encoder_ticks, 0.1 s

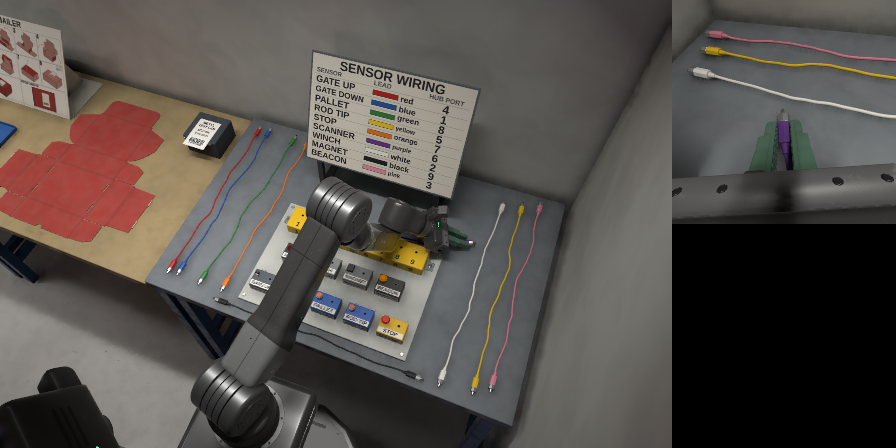R joints 18 66 78 -95 42 -45, 683 -355 846, 24 -78 -58, -95 -30 0, 13. Torso joints 463. Base. Camera -119 -367 2116, 49 24 -84, 34 -94 -6
2255,2803,2938,970,2524,1541,13,463,0,0,2048

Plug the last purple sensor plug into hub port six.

2228,2743,2965,1076,2539,1456,0,463,0,0,2048
